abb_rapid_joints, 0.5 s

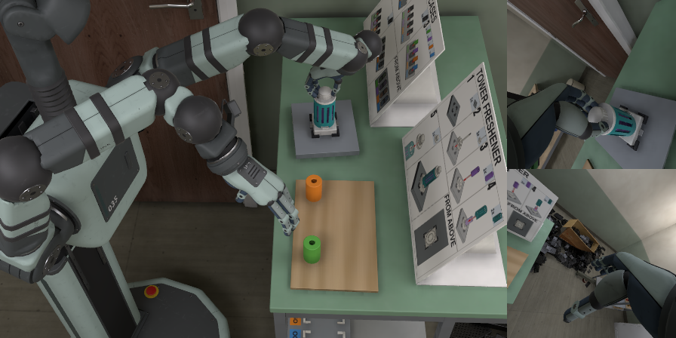R joints 162 7 58 90 69 -34 -6, 473 -58 1288, 0 0 -100, 99 -15 0, 81, tips 13 -10 103, 18 89 104, 3 90 105, -11 90 102. L joints 123 17 -26 71 38 -81 111, 399 503 1007, 0 0 -100, 100 -2 0, 27, tips 13 -18 105, 17 -57 105, 4 -57 106, -11 -57 102. Torso joints 764. Base. Camera 733 -627 2165, -28 57 -78, 93 36 -7
T_ROB_R: MoveAbsJ [162.4,7.2,57.8,89.8,69.2,-34.2,-5.7], vmax, fine, tool0;
T_ROB_R: g_MoveTo 80.6;
T_ROB_R: Set_thumb [12.5,-10.4,103.3];
T_ROB_R: Set_index [17.8,89.0,104.3];
T_ROB_R: Set_middle [3.3,89.6,105.3];
T_ROB_R: Set_ring [-10.5,89.9,102.2];
T_ROB_L: MoveAbsJ [122.5,16.6,-25.7,70.9,38.2,-80.8,111.2], vmax, fine, tool0;
T_ROB_L: g_MoveTo 26.9;
T_ROB_L: Set_thumb [12.7,-17.7,104.7];
T_ROB_L: Set_index [17.4,-57.3,105.4];
T_ROB_L: Set_middle [3.8,-57.1,106.1];
T_ROB_L: Set_ring [-10.8,-57.5,102.1];
Set_torso [763.9];
Set_base [0.0,0.0,0.0];

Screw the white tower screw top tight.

T_ROB_R: MoveAbsJ [162.5,7.3,57.8,89.9,69.2,-34.2,-5.7], vmax, fine, tool0;
T_ROB_L: MoveAbsJ [125.9,12.0,-26.6,80.1,34.3,-68.6,102.1], vmax, fine, tool0;
T_ROB_L: g_MoveTo 10.0;
T_ROB_L: Set_thumb [13.0,-26.6,103.6];
T_ROB_L: Set_index [17.5,-53.4,104.6];
T_ROB_L: Set_middle [3.8,-52.7,104.4];
T_ROB_L: Set_ring [-10.8,-50.0,102.1];
Set_base [0.2,0.0,0.0];
